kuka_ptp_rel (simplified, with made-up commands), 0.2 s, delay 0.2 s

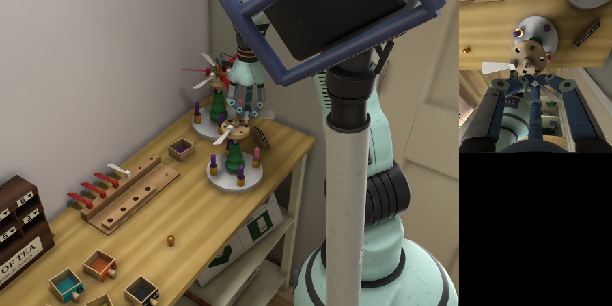R joints 33 18 104 9 57 87, 370 -226 998, -6 10 -99, -58 -82 -5, 8, tips 0 -12 146, 9 6 146, -12 7 146. Torso joints 271. Base. Camera -197 725 1815, 41 -63 -65, -83 -55 1

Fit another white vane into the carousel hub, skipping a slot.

PTP_REL {A1 -0.27, A2 0.46, A3 0.68, A4 -0.39, A5 -1.47, A6 0.23}
GRIP(4.5)
